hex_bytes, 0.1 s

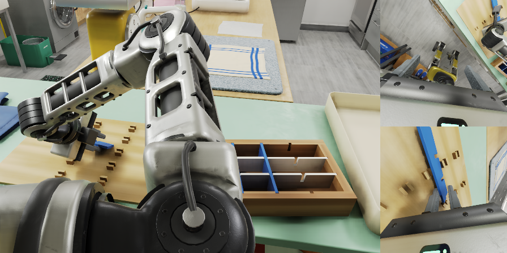R -220 468 588, 24 75 62, 27 -66 70, 22. L -411 150 309, 0 100 0, 91 0 40, 110. Camera 505, 1 58 81, 100 -1 0

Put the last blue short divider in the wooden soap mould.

8038208068907FF803CC8800800800800800800000
